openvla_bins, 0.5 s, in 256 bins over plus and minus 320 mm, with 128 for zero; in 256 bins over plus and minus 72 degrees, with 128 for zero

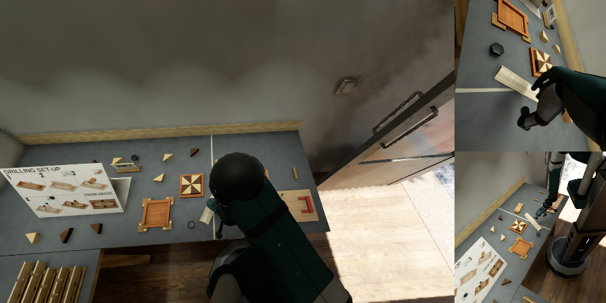R -38 278 858, 22 47 85, -76 -46 45, 28, tips 15 17 109, 16 78 112, 6 44 73. Base. Head 53 60. Camera 955, 0 -50 -87

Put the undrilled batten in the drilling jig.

121 116 138 153 118 108 87 128 126 128 128 130 127 128 128 129 128 128 128 128 128
